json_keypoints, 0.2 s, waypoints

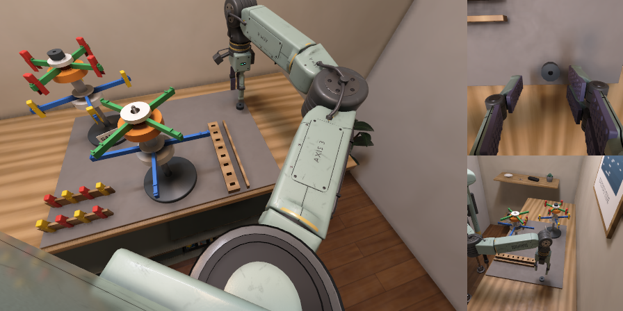R 817 208 108, -1 0 -100, 83 56 -1, 55. Base. Camera 225 24 538, 56 19 -81, 33 -95 0
{"arm": {"points": [817.9, 207.8, 228.1, 785.5, 186.9, 108.4, 847.7, 228.7, 107.8]}, "base": [0.0, 0.0, 0.000]}

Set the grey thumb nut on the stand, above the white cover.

{"arm": {"points": [831.3, 205.1, 201.1, 800.6, 183.7, 81.1, 861.8, 227.0, 81.1]}, "base": [0.2, 0.1, 0.000]}
